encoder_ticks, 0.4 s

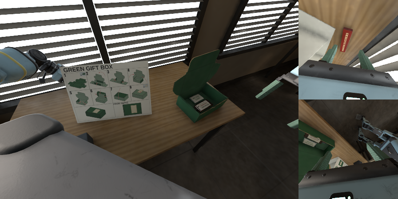R joints 140 45 -114 83 131 -90 102, 512 -263 270, -24 30 -92, -92 -37 12, 110. L joints 110 75 -104 48 131 -68 102, 502 663 101, 37 -32 -87, 66 76 0, 67. Torso joints 430. Base. Head 22 48. Camera 174 29 538, 62 25 -74, 37 -93 0
3644,2566,749,2991,3540,1028,3211,110,3304,2896,863,2594,3540,1279,3207,67,430,0,0,2048,2298,2595

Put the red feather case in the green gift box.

3643,2565,749,2990,3541,1028,3210,110,3301,2883,865,2588,3534,1283,3213,67,430,0,0,2048,2298,2595
